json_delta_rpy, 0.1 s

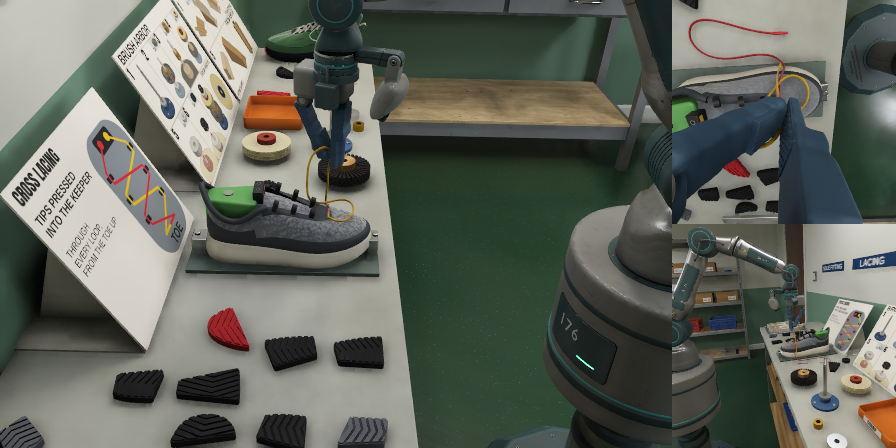R 524 -238 1017, 0 -1 -100, -77 64 -1, 1. Base. Camera 849 650 1502, -29 -79 -54, -94 34 2

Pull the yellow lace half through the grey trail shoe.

{"arm": {"grip": 0.00}}
